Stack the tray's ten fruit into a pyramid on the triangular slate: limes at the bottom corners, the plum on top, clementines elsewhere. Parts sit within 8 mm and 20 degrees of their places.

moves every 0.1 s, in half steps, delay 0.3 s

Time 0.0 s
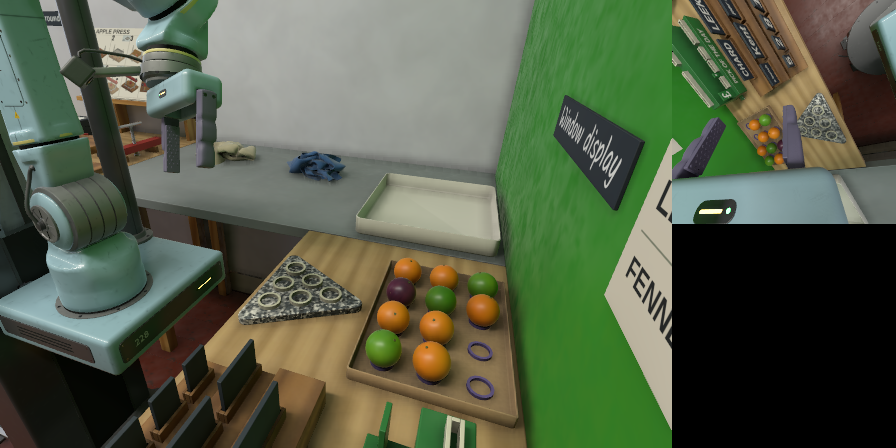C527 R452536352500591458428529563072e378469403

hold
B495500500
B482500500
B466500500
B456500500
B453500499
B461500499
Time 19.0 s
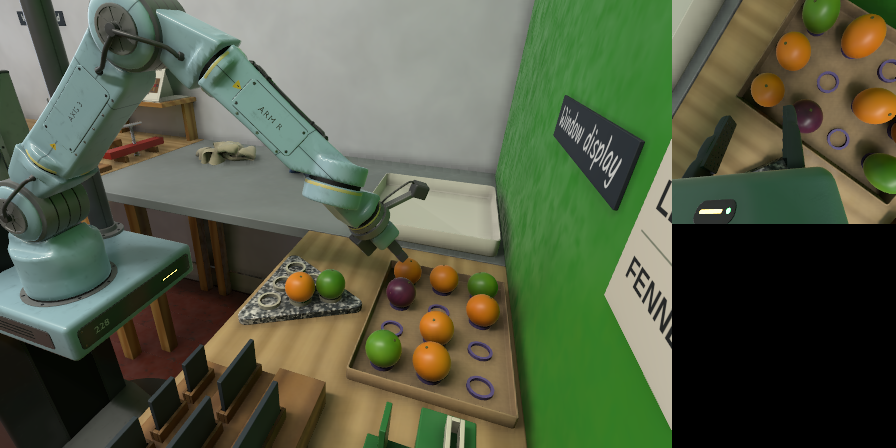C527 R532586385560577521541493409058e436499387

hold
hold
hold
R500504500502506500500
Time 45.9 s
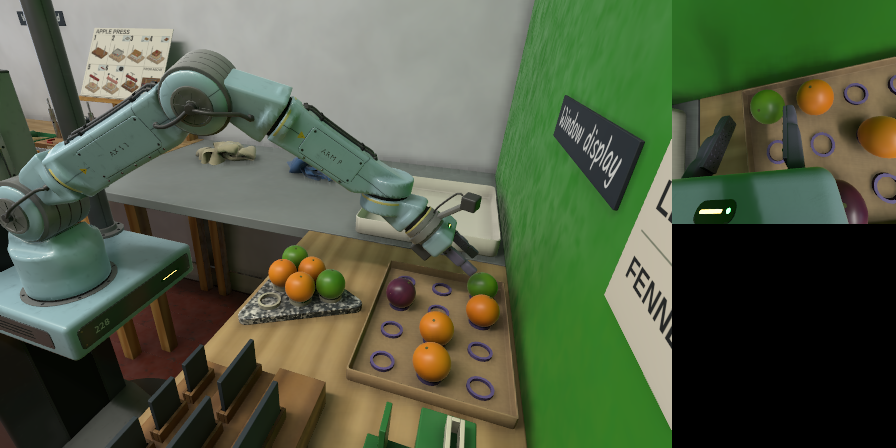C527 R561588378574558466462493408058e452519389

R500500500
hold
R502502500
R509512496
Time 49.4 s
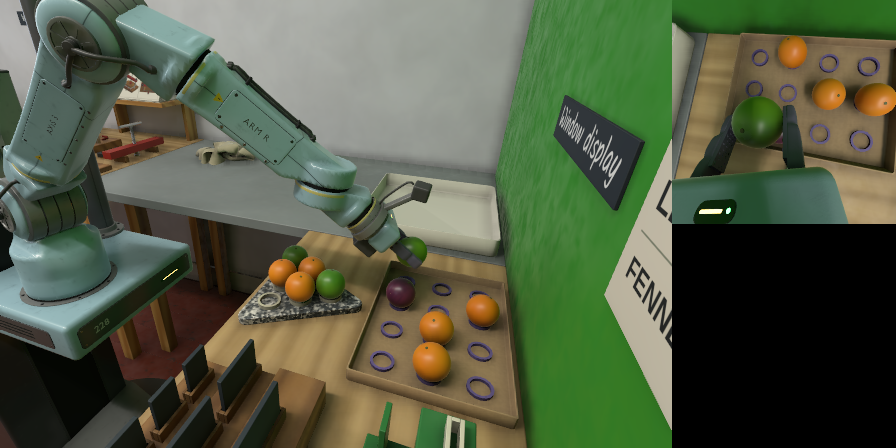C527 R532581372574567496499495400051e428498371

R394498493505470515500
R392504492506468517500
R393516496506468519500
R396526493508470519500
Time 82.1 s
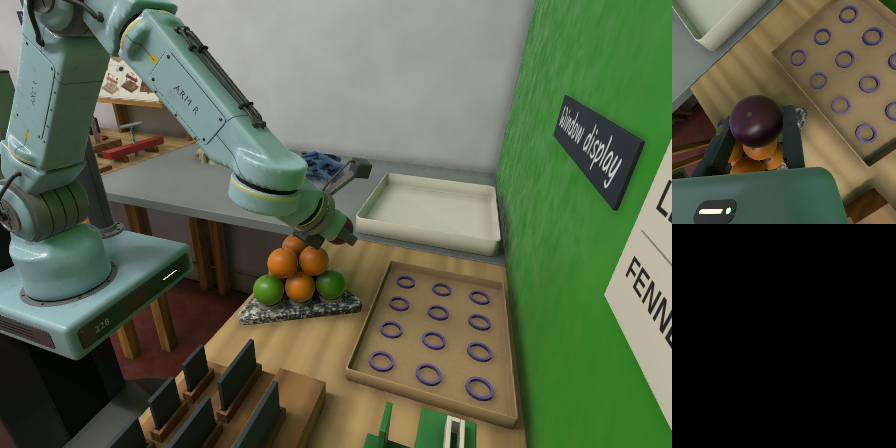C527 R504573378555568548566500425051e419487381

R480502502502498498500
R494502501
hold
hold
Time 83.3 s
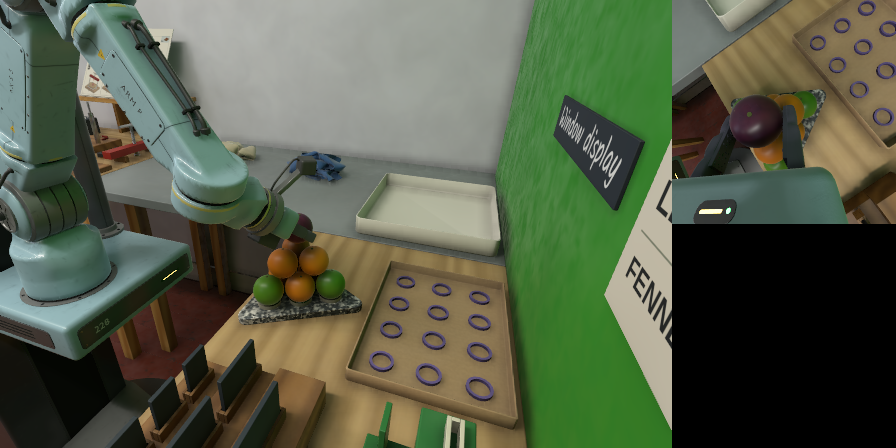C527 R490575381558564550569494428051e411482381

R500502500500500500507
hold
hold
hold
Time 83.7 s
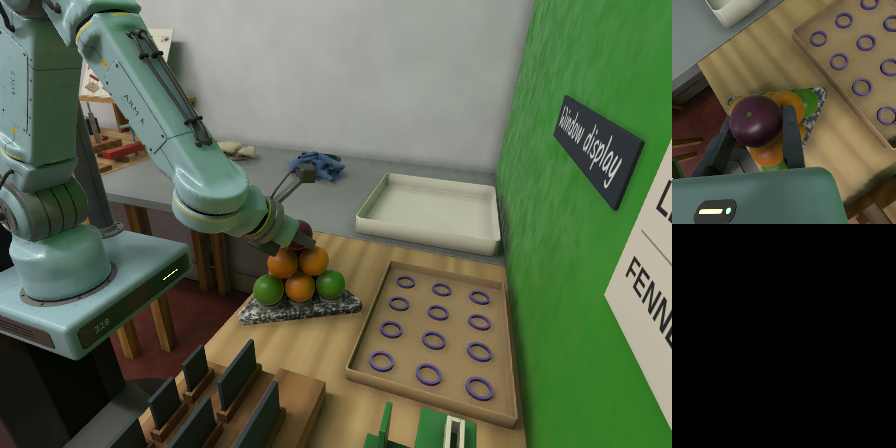C527 R490577381558564550569494428051e412484380

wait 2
R499496496
R499490494500500500514
R496476493
R490462492
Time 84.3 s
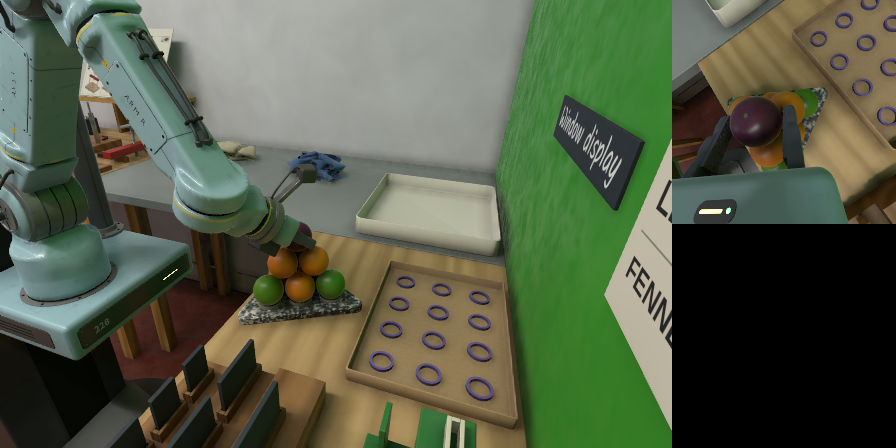C527 R490577381558564550569494428058e413484380

R483442489
R479428486
R477420488
R478420490
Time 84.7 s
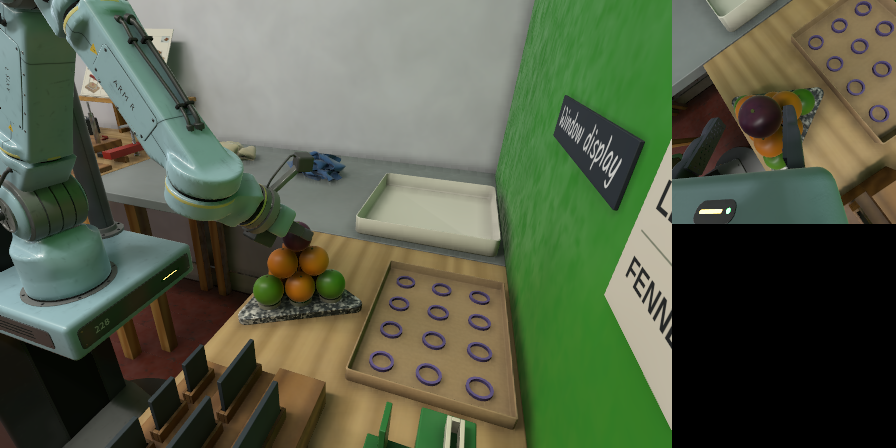C527 R489571379558564550569494428072e409482381

R484436491
R489456494
R495478497
hold
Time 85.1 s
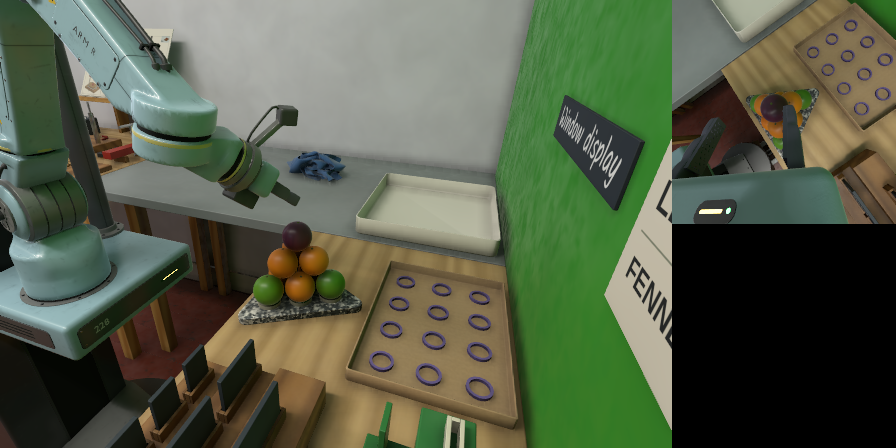C527 R484554377558564550569494428072e398476386

hold
hold
hold
hold
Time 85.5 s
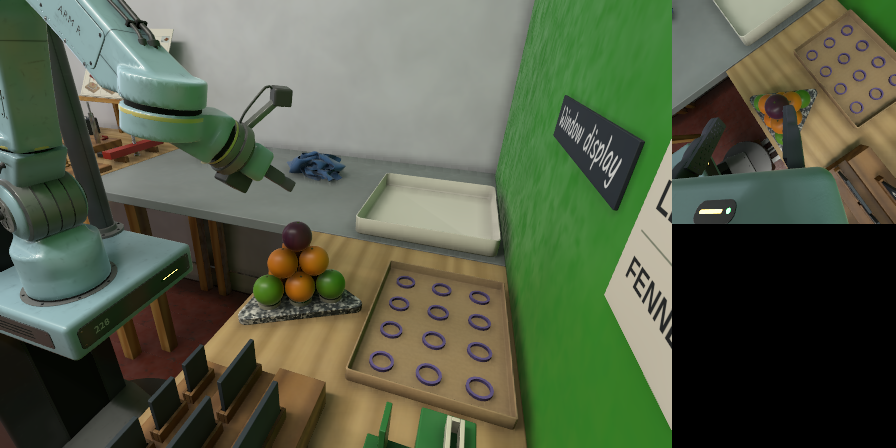C527 R483550376558564550569494428072e395474388

hold
hold
hold
hold
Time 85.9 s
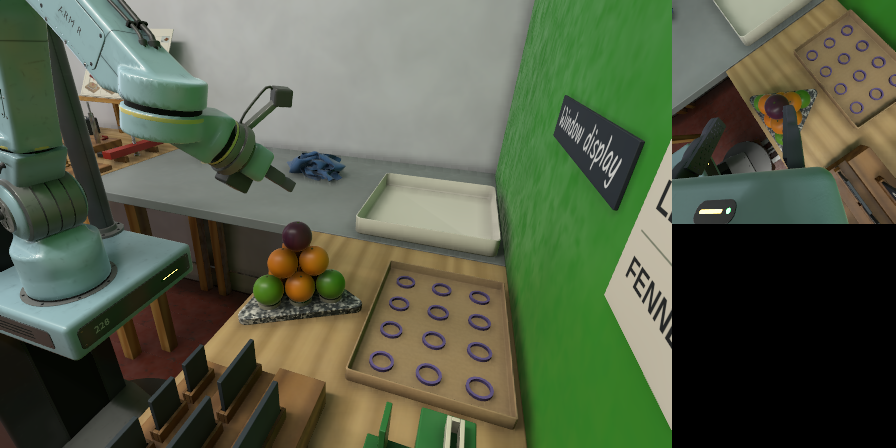C527 R483550376558564550569494428072e395474388

hold
hold
hold
hold
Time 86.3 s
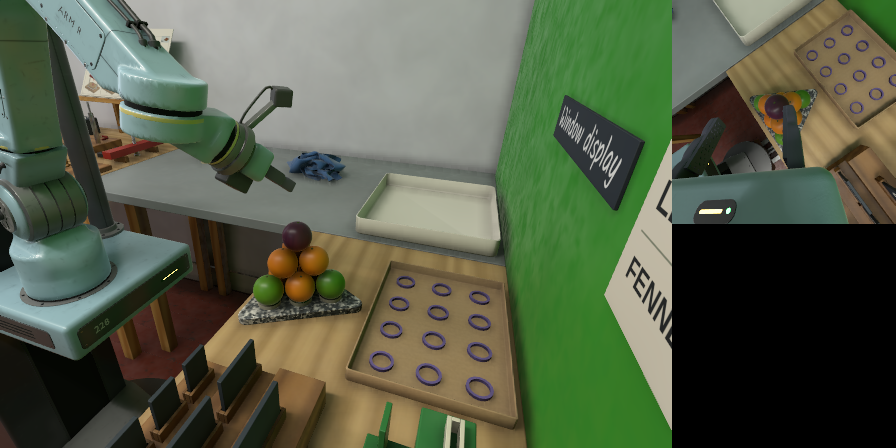C527 R483550376558564550569494428072e395474388

done
